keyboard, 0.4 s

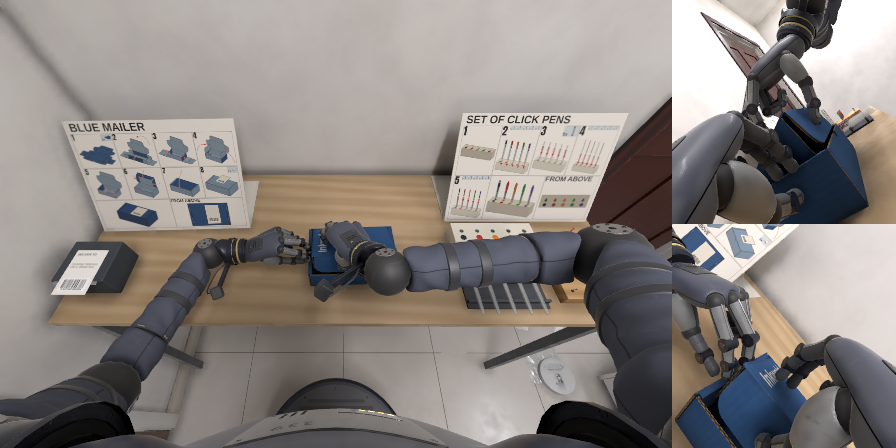R -3 560 325, -13 96 24, -44 -27 86, 53, tips 16 12 125, 24 80 125, 7 80 126, -10 40 66, -21 39 59. L -81 608 335, 80 59 8, -59 80 -4, 16, tips 15 -31 124, 23 -61 125, 3 -63 126, -10 -40 66, -21 -39 59. Base. Head 0 54. Camera 672, 0 81 59, 100 0 0

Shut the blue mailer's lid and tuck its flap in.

R> f13 s3 i3 j1 x5 thumb -1 1 -1 L> x15 index 1 -1 -1 middle 1 1 -1
